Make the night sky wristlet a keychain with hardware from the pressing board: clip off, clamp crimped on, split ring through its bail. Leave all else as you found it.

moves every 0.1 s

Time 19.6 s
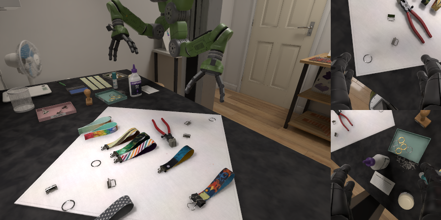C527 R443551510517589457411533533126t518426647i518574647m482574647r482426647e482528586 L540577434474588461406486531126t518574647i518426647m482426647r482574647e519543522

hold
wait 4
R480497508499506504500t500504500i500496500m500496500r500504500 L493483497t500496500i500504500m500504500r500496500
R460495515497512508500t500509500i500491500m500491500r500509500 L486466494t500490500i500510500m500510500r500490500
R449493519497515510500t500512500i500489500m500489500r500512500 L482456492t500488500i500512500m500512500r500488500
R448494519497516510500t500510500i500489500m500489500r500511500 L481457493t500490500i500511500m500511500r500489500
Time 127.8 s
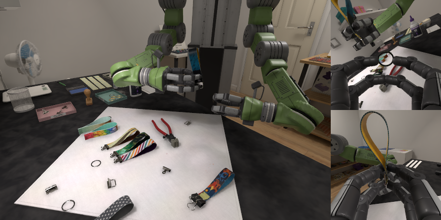C527 R524548393596500472472500404000t518493648i518509648m482504647r482497647e494533480 L538567391408497539531555577021t520518631i518480631m482494630r482505630e600536437

L488494491503490515500
Rm500490495 L480494500
Rt500510496i500486494r500511495 L476495505500499501500
L479496506
L486497505
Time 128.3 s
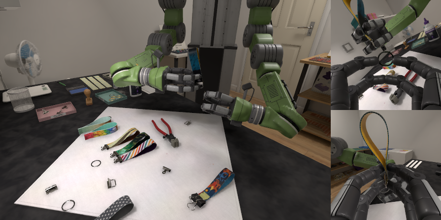C527 R523548393596500473473500404000t518493648i518509648m482504647r482496647e494533480 L528564391407489534523557579021t520518631i518480631m482494630r482505630e597538438

L492498504t499485490i501522488
L493498503i501522488
L495497502i501522488
Li501522487
Li501522487
Li501522487
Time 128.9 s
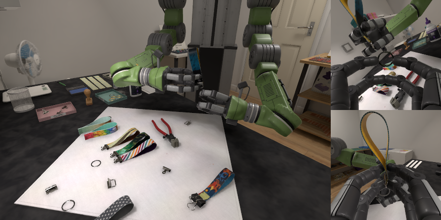C527 R523548393596500473473500404000t518493648i518509648m482504647r482496647e494533480 L526563391407489534522557579021t519518631i518480631m482494630r482505630e596539440

Li502522487
Li502522487
Li502522487
Li502522488
Li502522488
L502498501499499495500i502522488
L505496500498497488500i502522487
L508495500497495482500i502522487
L510494500496495480500i502522487
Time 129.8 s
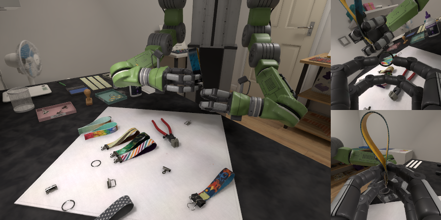C527 R523548393596500473473500404000t518493648i518509648m482504647r482496647e494533480 L527563391405503531527555579021t519518631i518480631m482494630r482505630e597538445

L508494500496496484500i502522487
L503495499i502522487
L500498500i502522487
Li502522487
Li502522487
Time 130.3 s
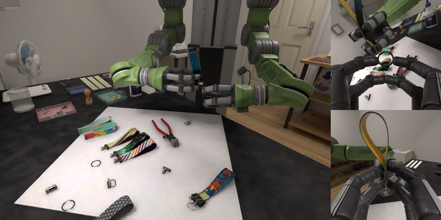C527 R523548393596500473473500404000t518493648i518509648m482504647r482496647e494533480 L529562390405518527532553579021t519518631i518480631m482494630r482505630e598537449

Li502522487
Li502522487
Li502522487
Li502522487
Li502522487
Li502522488
L499498500i502522488
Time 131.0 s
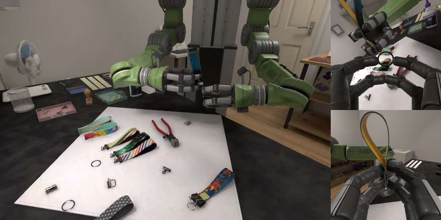C527 R524548393596500473473500404000t518493648i518509648m482504647r482496647e494533480 L529562390405518527532553578021t519518631i518480631m482494630r482505630e598537449

L498496499i502522487
L498495499i502522487
L499495500i502522487
Rt500510495m500489494r500512494 L499494500i502522487
Rt500512494i500483492m500487493r500514493 L499493500i502522487
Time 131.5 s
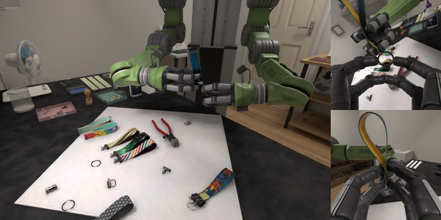C527 R523548393596500473473500404000t518493648i518509648m482504647r482496647e494533480 L528560390405518527532553578021t519518631i518481631m482494630r482505630e598536449

Rt500513494i500481491m500485492r500516492 Li502522487
Rt500515493i500479490m500483491r500517491 Li502522487
Rt500516492i500477489m500481490r500519489 Lt499484489i502521487
Rt500517491i500476487m500479488r500520488 Li503521488
Li503521488
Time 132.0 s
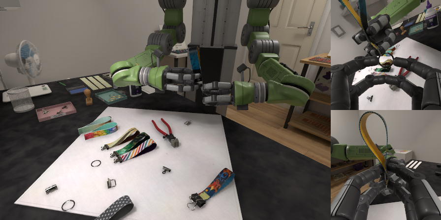C527 R523548393596500473473500404000t518493648i518509648m482504647r482497646e494533480 L528559390405518527532553578022t517519632i518481631m482494630r482505630e598536448

Ri500476488m500479489 Li503522488
Lt502484490i502522487
Li502522487
L499498501i502522487
L499496501t500484489i502521487
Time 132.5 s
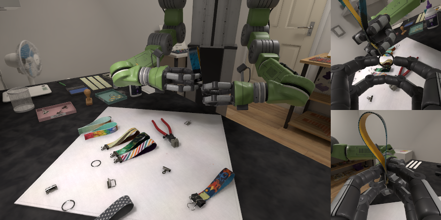C527 R523548393596500473473500404000t518494648i518509648m482504647r482497646e494533480 L528559390405518527532553578021t519519632i518481631m482494630r482505630e598536448

L499495501i502521488
L499495502i502521488
L500496502i502520488
L500496503i502520488
Li502520488
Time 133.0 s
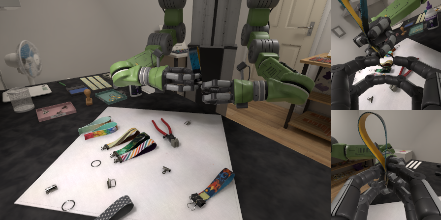C527 R523548393596500472472500404000t518494648i518509648m482504647r482497646e494533480 L528558390405518527532553578021t519519632i518482631m482494630r482505630e598536449

L500499502i503520488
Rt500513494i500482492m500485493r500514493 L501501502i503521488
Rt500509496i500487495m500490496r500509496 Li503521488
Li503521488
Rm500490495 Li503521487
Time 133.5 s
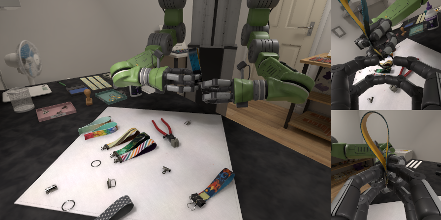C527 R524548393596500473473500404000t518493648i518509648m482504647r482497647e494533480 L528558390405518527532553578021t519518631i518481632m482494630r482505630e598535449

Ri500486494r500510495 Li503521487
L500500502i503521487
Li503521487
Li503521487
Li503521487
Li503521487
L501500502i503521487
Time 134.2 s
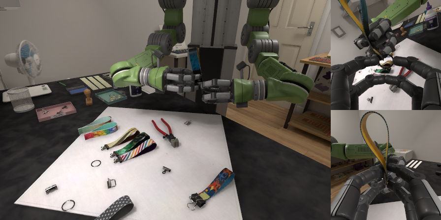C527 R524548393596500473473500404000t518493648i518509648m482504647r482496647e494533480 L528558391405518527532553578021t519518631i518481632m482494630r482505630e598536450

L501502502i503521487
L502503502i503521487
L502504501i504521487
L502504501i504521487
Li504521487
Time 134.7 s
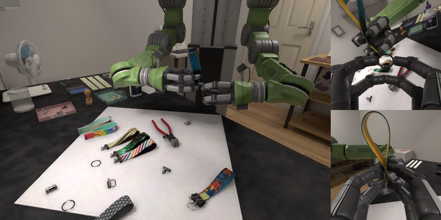C527 R524548393596500473473500404000t518493648i518509648m482504647r482496647e494533480 L528559391405518527532553578021t519518631i518481632m482494630r482505630e598536450

Rt500510496i500485494m500489495r500511495 L501501502500500499500i504522487
R500498501t500512494i500483492m500487493r500513493 Lt499485490i504522487
Rt500513493i500481491m500485492r500515492 Li504522486
Rt500515493i500479490m500483491r500517491 Li504523486
Rt500516492i500478489m500481490r500519490 Lt499486491i504523485
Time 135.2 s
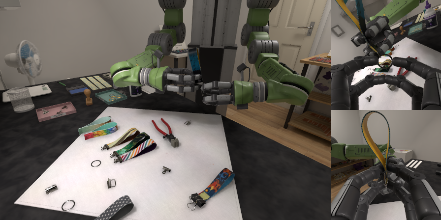C527 R524548393596500473473500404000t518493648i518509648m482504647r482497647e494533480 L529560391405518527533553578021t519517630i518480633m482494630r482505630e598536450

Rt500517492i500476488m500480489r500521489 Li504523485
Lt500486492i504523485
Lt501487493i504524485
Rt500517491 Lt501490495i502519489m500514490r500486490
L500500501t500497498i501507497m500505497r500495497
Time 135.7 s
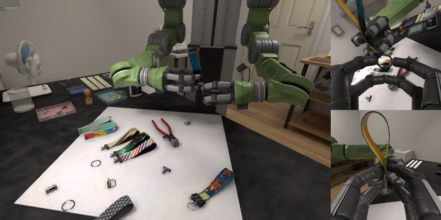C527 R524548393596500473473500404000t518493648i518509648m482503646r482497647e494533480 L529560391405518527533553578021t518516630i518479633m482494630r482505630e598536450

L500499501t499501499i500499500m500499500r500501500
Lt500502499i500498500
Lt500503500i500497500m500498500r500502500
Rt500513494i500481492m500486493r500515493 Lt500504500i500496499m500494500r500506500
Rt500509496i500486495m500491496r500510496 Lt500509501i500492498m500484500r500517500
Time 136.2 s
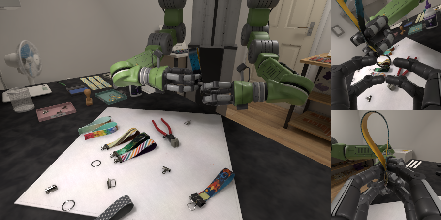C527 R524548393596500473473500404000t518493648i518509648m482503646r482497647e494533480 L529560391405518527533553578027t518519630i518477633m482491630r482508630e598536450

Lt500509502m500483500r500518500
Ri500486494r500510495 L502498500t501505502i500497499
Rm500490495 L514495498t501501500i500501499
L527492495i500503500
L534491493t500499499
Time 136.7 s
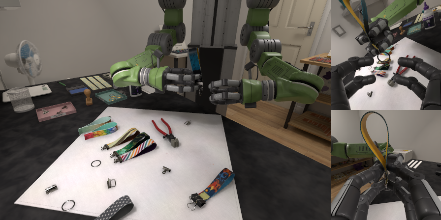C527 R523548393596500473473500404000t518493648i518509648m482504647r482497647e494533480 L534558390405519527533553579038t518527631i518472631m482474630r482526630e600535449

L534490492
L532491492
L529492491502500498500
L523495489509494488500
R501501501501499502500 L517498486517488478500
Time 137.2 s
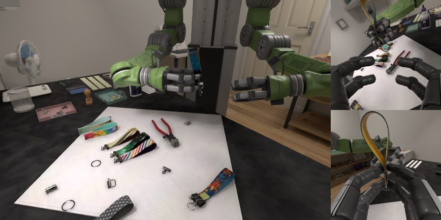C527 R524548393596500473473500404000t518493648i518509648m482504647r482497647e494533480 L549555385406523525533547582036t518526630i518474631m482474630r482526630e605531446

R506509499505496512500 L513500485522482473500
R511519497510493523500 L512501483522478472500
R512524496513492529500t500511495m500489494r500511494 L513502481519474473500
R510525496513493531500t500512494i500484492m500487493r500513493 L514502479517471475500
R507523496511495533500t500514493i500482491m500485492r500515492 L515503479514468478500
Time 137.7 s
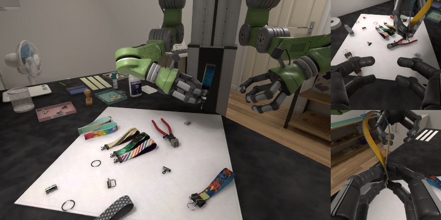C527 R528559391591538486482508402000t518493648i518509648m482504647r482497647e495528473 L557557374419559504506501600036t518526630i518474631m482474630r482526630e604525449

R506522496510496534500t500515493i500480490m500483491r500517491 L517502479511466481500
R503521496509498534500t500516492i500478489m500481490r500519490 L519502479508463484500
R502521495507499534500t500517491i500476488m500480489r500520489 L519502478506462486500
R500521495505500535500 L520502478503460489500
R499521494503502535500 L521502478500459492500
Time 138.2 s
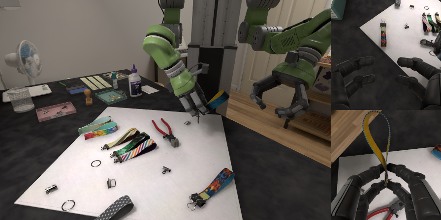C527 R528573389549587499479510403000t518493648i518509648m482503646r482497646e503523467 L568559360450580467437493578036t518526630i518474631m482474630r482526630e602524456

R498519493501504535500 L522503479496459495500
R497518494499504533500 L521503480494462497500
R498518496498503521500 L513502488494475498500
R499519499
R499521501499500502500t500515493i500479490m500483491r500517491
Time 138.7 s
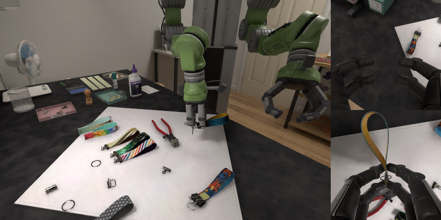C527 R527583386514599497472500404000t518493648i518509648m482503646r482497647e512525465 L576560353473579445410500544036t518526630i518474631m482474630r482526630e601527463

R499521501t500514493i500481491m500485492r500516492
R500520502t500509496i500487495m500491496r500510496 L499499501500500500500
R500518502
R500516502
R500513501 Le500525494
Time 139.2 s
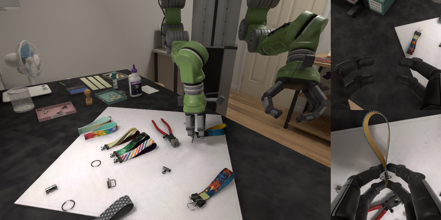C527 R527592386513599496473500404000t518493648i518509648m482504647r482497647e512529465 L576560353473579444410500544036t518526630i518474631m482474630r482526630e601527463

R500513502t500511495i500484493m500488494r500512494 Le500525494
R499513501m500487494 Le500525494
R499506500t500505496i500491495m500494496r500505496
Rt500493498i500504498m500508499r500491499
R500501502t500485499i500513499m500518500r500482500
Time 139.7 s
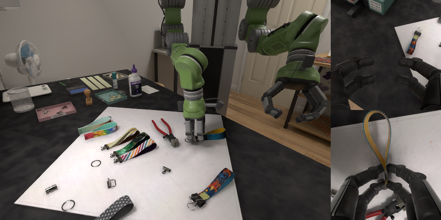C527 R526597386513599496473500404003t518490646i518509646m482506646r482493646e512531465 L576560353473579445410500544036t518526630i518474631m482474630r482526630e601527463

Rt500484500i500516500m500520501r500480501
Rt500489501i500512501
Rt500496500m500506500r500494500
hold
hold
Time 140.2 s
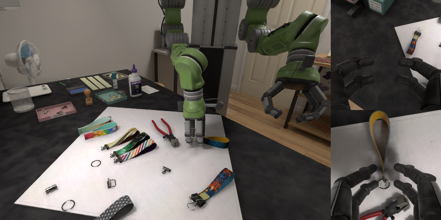C527 R527597386513599496473500404031t518477647i518523647m482523646r482477647e512531466 L576560353473579445410500544036t518526630i518474631m482474630r482526630e601527463

Le500525494
Le500525494
Le500525494
Le500525494
Le500525494
Le500525494
Le500525494
Le500525494
Le500525494
Le500525494
Le500525494
Le500525494
Le500525494
Le500525494
Le500525494
Le500525494
R499499501
hold
L499499501
hold
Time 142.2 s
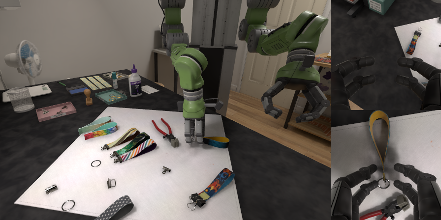C527 R526597386513599496473500404031t518477646i518523647m482523646r482477647e512531466 L576560352473579445410500544036t518526630i518474631m482474630r482526630e601527463

hold
hold
R499492501
R499485501
R500481501
R500479502
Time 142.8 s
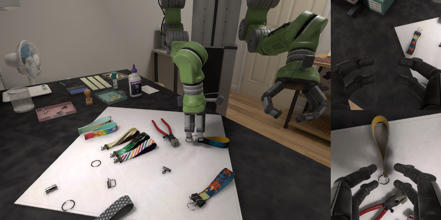C527 R526591386513599496473500404031t518477646i518523647m482523646r482477647e512529466 L576560352473579445410500544036t518526630i518474631m482474630r482526630e601527463

R497467501
R491457500499503499500
R481459499496516498500
R471468500492530497500
R463475501489538496500
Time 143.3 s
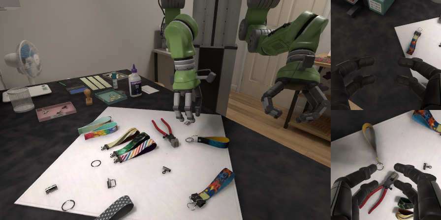C527 R519574385514598487453495412031t518477646i518523647m482523646r482477647e509524470 L576560352473579445410500544036t518526630i518474631m482474630r482526630e601527463

R459477502488539495500e489514528 Le500499499
R457478502487539493500e490519526 Le500498499
R457478503486538492500e491520525 Le500498499
R457476504485538492500e493516526
R457475506485537491500e495516524 Le500502499
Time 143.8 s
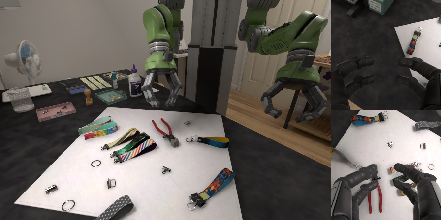C527 R495561385505589454405490471031t518477646i518523647m482523646r482477647e504531485 L576560353473579445410500544036t518526630i518474631m482474630r482526630e601527463

R456473508484536490500e497514523 Le500500499
R459474508484534490500
R474484506489522494500
hold
R499499501
